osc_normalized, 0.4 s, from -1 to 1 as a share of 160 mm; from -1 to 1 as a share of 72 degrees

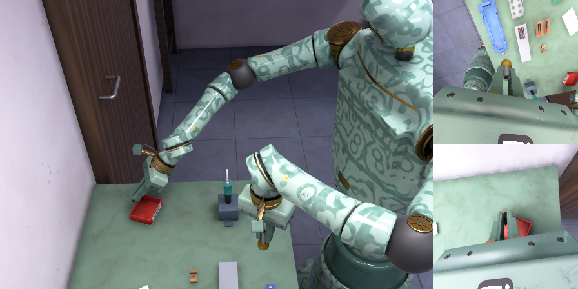R 707 -212 877, 67 3 -74, -5 -100 -8, 8. L 456 182 1071, 0 0 -100, 69 -72 1, 11. Base. Camera 714 791 1932, -19 -72 -67, -96 28 -4

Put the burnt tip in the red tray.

[-0.026, 0.031, -0.211, 0.000, 0.000, 0.000, 1.00, 0.000, 0.000, 0.000, 0.000, 0.000, 0.000, 1.00, 0.000, 0.000, 0.000]
